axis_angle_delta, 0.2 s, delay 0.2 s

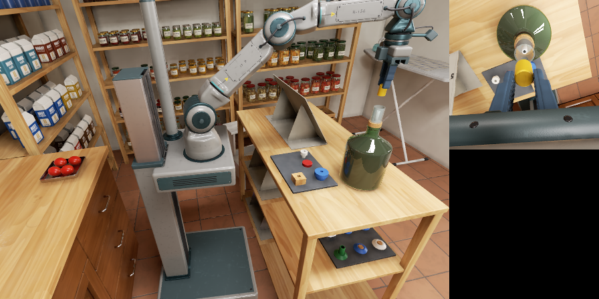R 679 -86 1202, -1 -1 -100, -20 -98 1, 23. Base. Camera 100 -857 1488, 4 85 -53, 99 -9 -6

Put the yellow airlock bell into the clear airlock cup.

position: 0.5 -0.2 0.0; rotation: 0.32 -0.94 -0.12 0.2; gripper: 1.3
